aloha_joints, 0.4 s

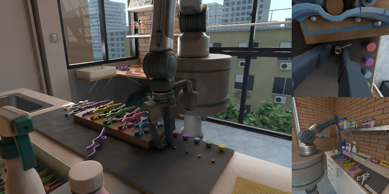R joints -13 54 111 11 19 -64, 479 123 28, -10 4 -99, -91 39 11, 22. Torso joints 411. Base. Camera 967 414 347, -76 -58 -28, -60 80 -3
[-0.234, 0.951, 1.946, 0.199, 0.334, -1.121, 0.24, 0.411, 0.000, 0.000, 0.000]

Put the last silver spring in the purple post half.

[-0.234, 0.951, 1.945, 0.197, 0.336, -1.118, 0.10, 0.411, 0.000, 0.000, 0.000]
